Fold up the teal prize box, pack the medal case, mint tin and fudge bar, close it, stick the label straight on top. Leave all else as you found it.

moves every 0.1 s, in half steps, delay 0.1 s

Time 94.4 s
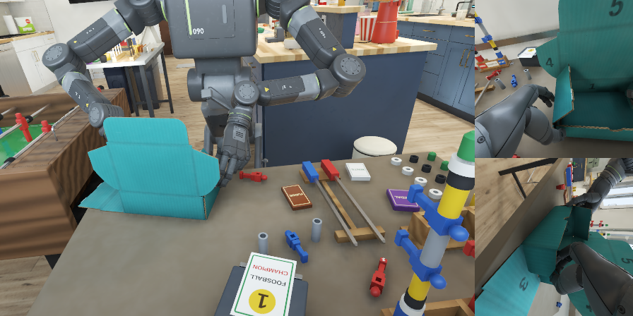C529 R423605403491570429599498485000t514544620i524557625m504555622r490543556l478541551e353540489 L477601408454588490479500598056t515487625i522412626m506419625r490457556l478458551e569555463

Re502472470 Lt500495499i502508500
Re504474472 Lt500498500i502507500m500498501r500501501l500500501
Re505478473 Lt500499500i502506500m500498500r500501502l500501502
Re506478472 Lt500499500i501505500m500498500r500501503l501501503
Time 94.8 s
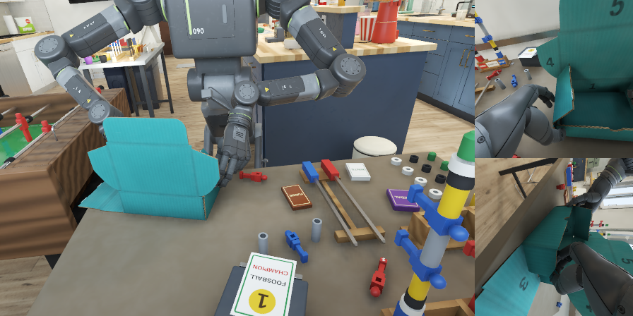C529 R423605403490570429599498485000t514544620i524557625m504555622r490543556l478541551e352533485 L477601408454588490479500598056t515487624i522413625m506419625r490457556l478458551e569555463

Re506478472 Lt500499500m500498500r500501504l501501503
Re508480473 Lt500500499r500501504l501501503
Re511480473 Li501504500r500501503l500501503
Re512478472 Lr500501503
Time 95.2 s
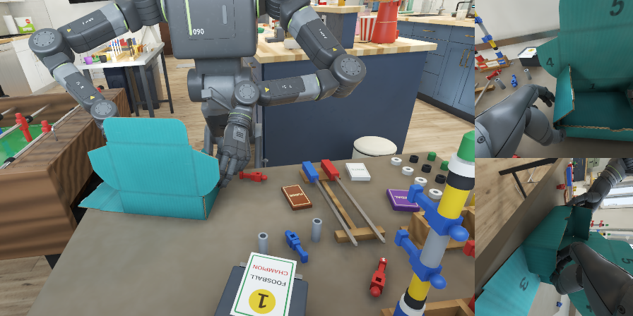C529 R423605403490570429599499485000t514544620i524557625m504555622r490543556l478541551e352528480 L477601408454588490479500598058t515489624i522413625m506417625r490459561l479460555e569555463

Re512480472 Ll500500502
Lt500500501
Lr500500501
hold
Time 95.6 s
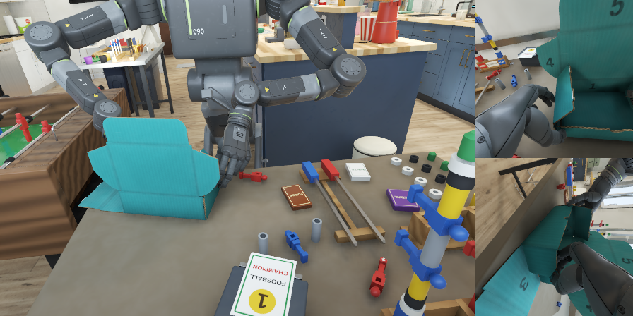C529 R422605403490570430599499485000t514544620i524557625m504555622r490543556l478541551e353523476 L477601408454588490479500598060t515490624i522414625m506417625r490460563l479460557e569555463

Lr500500501l500500501
Lt500498500
Lt501496500i501504500
R497528503497500503500 Lm500501500r500500499l501500499
R496528504489500505500
R497530506481500507500 Lt500497500r500500498
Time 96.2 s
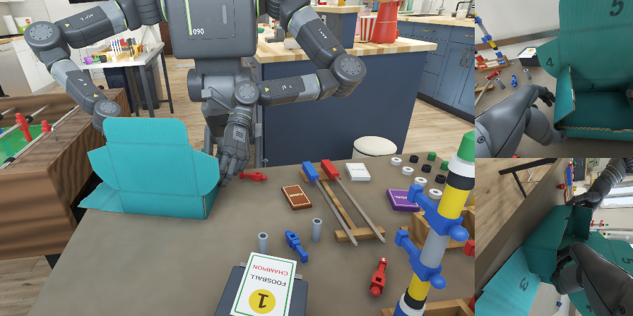C529 R422605403490569429599499485000t514544620i524557625m504555622r490543556l478541551e353524477 L477601408454588490479500598059t515490625i522414625m506417625r490460564l479460558e569555463

R497530506479500506500 L496500498500500500500t500498500m500499500
R494530505479500506500 Li501503500r499500500
R494530505479500506500e506552533 Lt500499500
R496528504486500505500e506538521 Lr500500501
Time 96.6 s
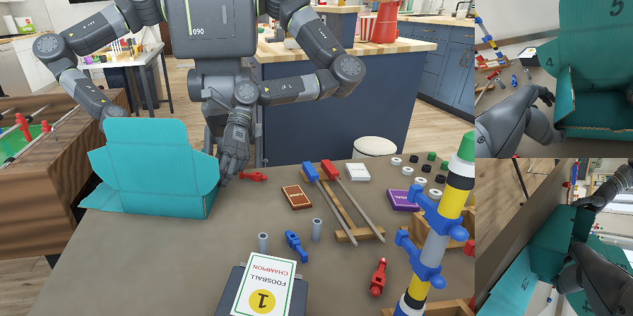C529 R422605403488557419599499485000t513544620i524556624m504555623r490543556l478541551e352533483 L477601409454588490479500598059t515490625i522414625m506417625r490460563l479460557e569555463

Re507524510 Lr500500501l500500501
hold
Lr500500501
hold
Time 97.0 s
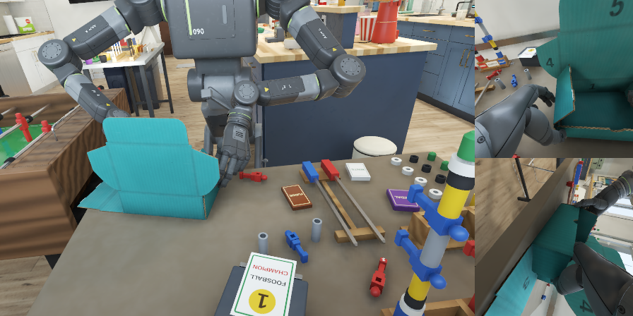C529 R422605403487551415599499484000t512544620i524556624m504555623r490543556l478541551e353536486 L477601408454588490479500598059t515490625i522414625m506417625r490460564l479460558e569555463

Le503488489
Le505470473
Le505454462
Le503446456
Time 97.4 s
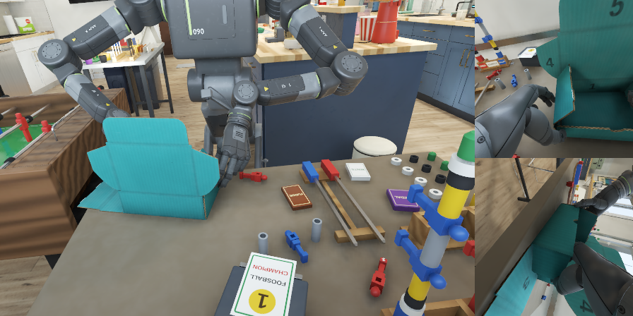C529 R422605403487551415599499484000t512544620i524556624m504555623r490543556l478541551e353536486 L477601409454588489479500598059t515490625i522414625m506417625r490460564l479460558e569553460

Le500444456
Le497444456
Le493442457
Le488442459
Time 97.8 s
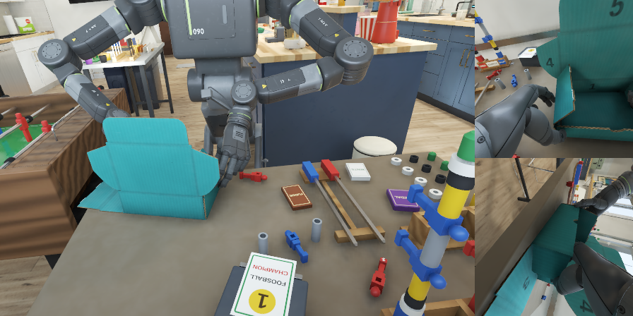C529 R422605403487551415599499484000t512544620i524556624m504555623r490543556l478541551e353536486 L477601408454588489479500598059t515490625i522414625m506417625r490460564l479460558e569543453

Le487446463
hold
hold
hold
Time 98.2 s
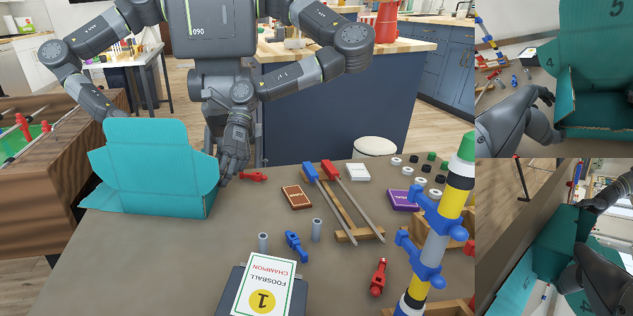C529 R422605403487551415599499484000t512544620i524556624m504555623r490543556l478541551e353536486 L477601408454588490479500598059t515490625i522414625m506417625r490460564l479460558e568534446

hold
Le503512509
Le507526519
Le508530520
hold
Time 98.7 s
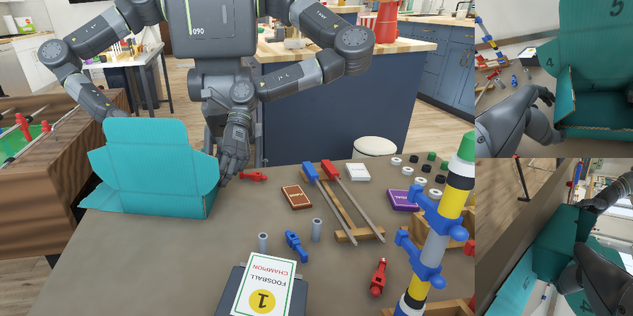C529 R422605403487551415599499484000t512544620i524556624m504555623r490543556l478541551e353536486 L477601409454588490479500598059t515490625i522414625m506417625r490460564l479460558e568535447

hold
hold
L499500496504504502500r500500501
L500498494507508502500t500501500i501502500m500499500l500500501
L502496493510510502500t500504500i501499500m500496500r500500501
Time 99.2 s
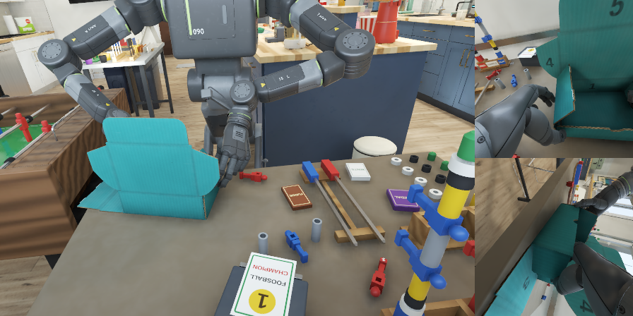C529 R422605403487551415599499484000t512544620i524556624m504555623r490543556l478541551e353536486 L477601409453588491479499598059t515490625i522414625m506417625r490460565l479460558e569537449

L502496493511510503500r500500501
L502496493513510505500t500508500i502493500m500492500
L503496492514512506500t500503500i502497500m500497500
L507496490519516512500t500504500i502494500m500496500
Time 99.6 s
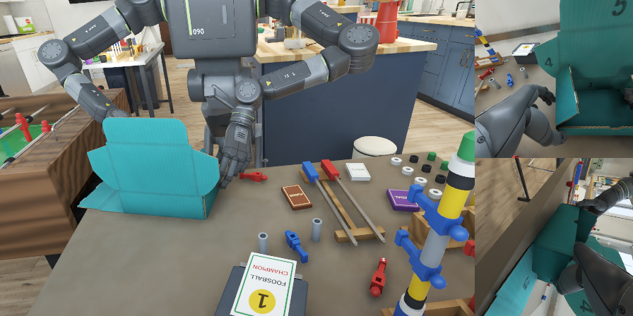C529 R422605403487551415599499484000t512544620i524556624m504555623r490543556l478541551e353536486 L477600408451587500485492599067t515494625i522412625m506412625r490460566l479460559e571534448

L510496488525518518500t500501500i502497500m500499500
L510494485530518523500
L509494483532516525500t501498500i501502500m500502500
L506494483532512525500t501497500i500503500
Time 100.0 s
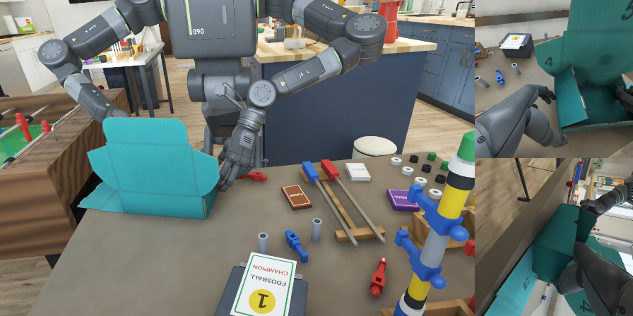C529 R422605403487551415599499484000t512544620i524556624m504555623r490543556l478541551e353536486 L479599407443580518497476597074t514497625i524407625m506409625r490460566l479460559e575528448

L503496483529506522500t501488500i499507501m500506500r500500498l500500498
L503496483531502521500t501479499i499512501m500511499r500500497e490488490
L503496483533500521500t501472497i500516500m500515498r500500497l501500497e494522503
L500496486535496519500t500484498m500510499r500500497l501499498e497534508
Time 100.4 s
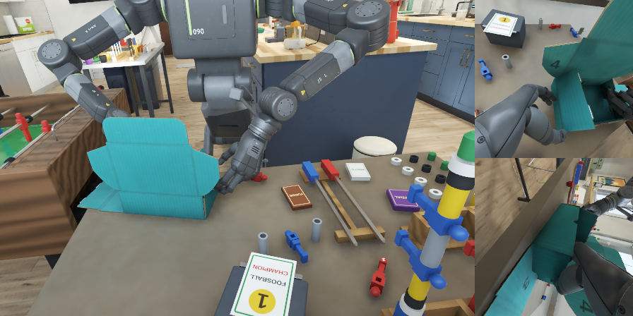C529 R422605403487551415599499484000t512544620i524556624m504555623r490543556l478541551e353536486 L480597405433566536507458590057t516486625i523413626m506415625r490460564l478460558e574521446

L496498487536488515500t499509500i501502499m500498501r500500502l500500502
L493496487537480509500t499519502i501495500m500493502r500500502l500500502
L492496486537478507500t499511501i502497500m500497501
L492498486537476504500t500506500i502495500m500499500r500500502l500500501
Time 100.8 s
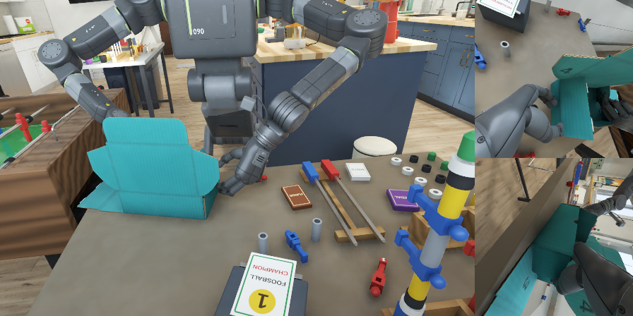C529 R422605403487551415599499484000t512544620i524556624m504555623r490543556l478541551e353536486 L480596403424549544506439579045t515481624i523422625m506420625r490460564l479460558e573526447

L492500488537476501500t500501500i502498500m500502500
L492498488535474497500t500501500m500501500
L492498488535474497500l500501501
L490498490536476494500
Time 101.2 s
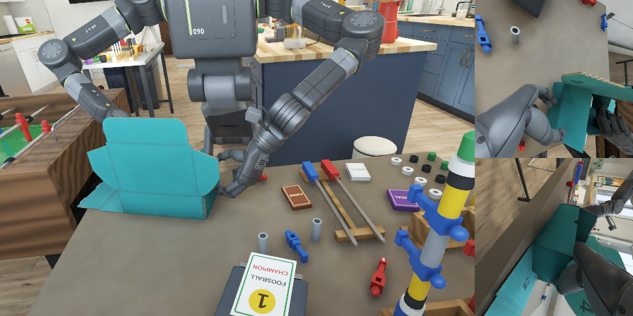C529 R422605403487551415599499484000t512544620i524556624m504555623r490543556l478541551e353536486 L479595400417537541496422562051t515486624i524420625m506420625r490460566l478460559e571526445

L490498490534476490500
L490496490534478484500e472472477
L492496491533478483500e471468475
L493496493526484487500i499500500e475480482
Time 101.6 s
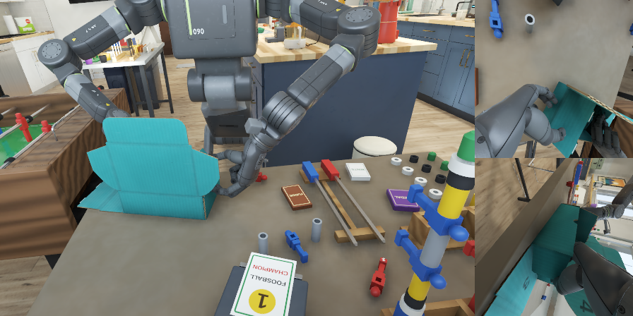C529 R422605403487551415599499484000t512544620i524556624m504555623r490543556l478541551e353536486 L477594398413534535482411541051t515486624i525419625m506420625r490460566l478461560e567524442

Li499501500e487492493
hold
L499502499501500499500i500502500
hold
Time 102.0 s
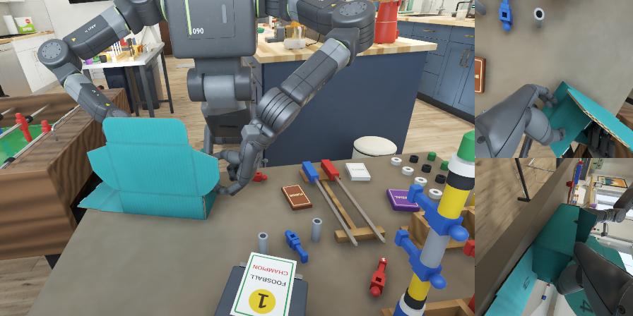C529 R422605403487551415599499484000t512544620i524556624m504555623r490543556l478541551e353536486 L476594398412535533474408529051t515486624i524420625m506420625r490460566l478461560e563521439

hold
L493500498490496487500
L489500500484492474500t500499500
L484498501481492466500
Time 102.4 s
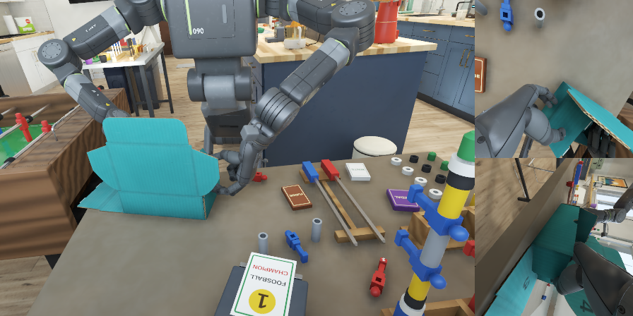C529 R422605403487551415599499484000t512544620i524556624m504555623r490543556l478541551e353536486 L476594398413538531471409530051t515486624i524421625m506420625r490460566l478461560e563519439

L484500501481490463500
L484502501481490463500
L484506501481490463500
L486508500484488463500e437468480
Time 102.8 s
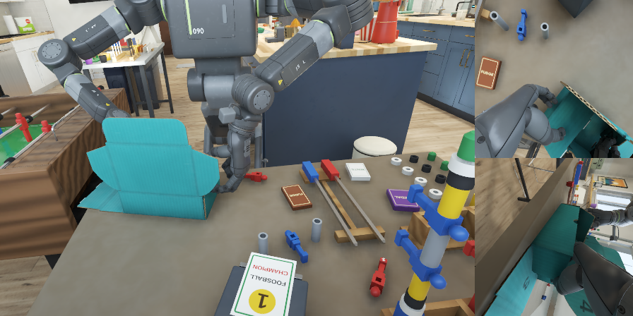C529 R422605403487551415599499484000t512544620i524556624m504555623r490543556l478541551e353536486 L474595398423561520449423539050t514486624i524421625m506421625r490460566l478461560e556507434

L486508500486488461500t501499500e438482484
L486508500486486461500t501495500i499503500m500503500r500500499l501500499e441504487
L486508502484488463500t502490499i499505500m500505499r500500497l501500497e437508488
L486512502486486461500t502483498i499508499m500508498e437524491
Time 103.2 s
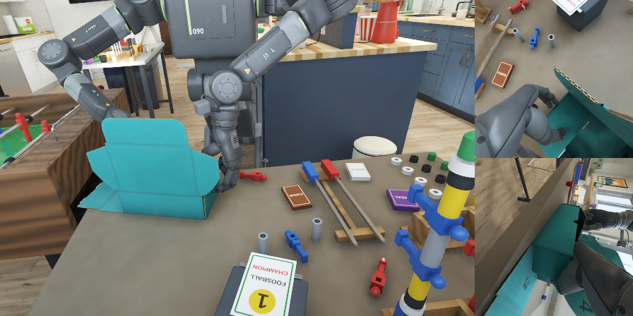C529 R422605403487551415599499484000t512544620i524556624m504555623r490543556l478541551e353536486 L472596398439579507430442541049t514486624i524421625m506421625r490460566l478461560e545503431

L487514501486486461500t501488499i500505500m500505499r500500497l501500497e437536494
L489516500487486460500t501495500m500502500r500500497l501500497e438550498
L490516501487488463500t500497500i500504500m500501501r500500497e435554501
L492518500488488464500r500499498l500499498e439552505
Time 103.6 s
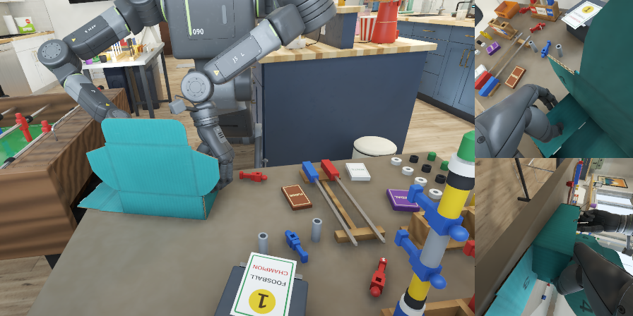C529 R422605403487551415599499484000t512544620i524556624m504555623r490543556l478541551e353536486 L471598398461592494415466539034t515476624i523426625m506428624r490460562l479461556e533508430

L494518500491488467500t500496499i500504499m500503500e442552508
R497526503501498501500 L497518497491486470500t501495499i500505499e445550511
L500516497492488471500i500504500r499499500l500499500e450546514
L502516496494490476500m500502500r499499501l500500501e454536513
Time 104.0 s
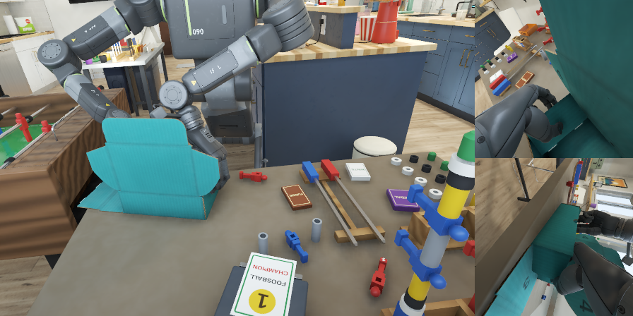C529 R422605403487551415599499485000t512544620i524556624m504555623r490543556l478541551e353537486 L470601397482597484407488534030t515475623i523429625m506430625r491459560l479460554e522517431

L504514496495490480500t501496500l500500502
L507512496498492486500t501496500i500503500m500502500r500500502
L507510496499492487500t501496500e481520509
L509508495499494490500t501496500i500503500m500502500e488524508
